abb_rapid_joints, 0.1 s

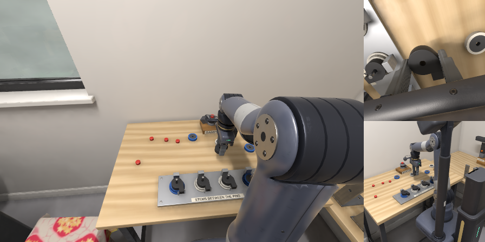R joints 9 18 92 0 70 -93, 444 -58 93, 0 0 -100, 99 -10 0, 46. Torso joints 366. Base. Camera 26 146 584, 78 -7 -62, -9 -100 0
MoveAbsJ [8.8,17.5,92.0,0.3,70.2,-93.1], vmax, fine, tool0;
g_MoveTo 45.5;
Set_torso [365.5];
Set_base [0.0,0.0,0.0];

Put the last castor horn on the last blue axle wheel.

MoveAbsJ [12.2,15.1,94.7,0.2,70.4,-80.5], vmax, fine, tool0;
g_MoveTo 36.1;
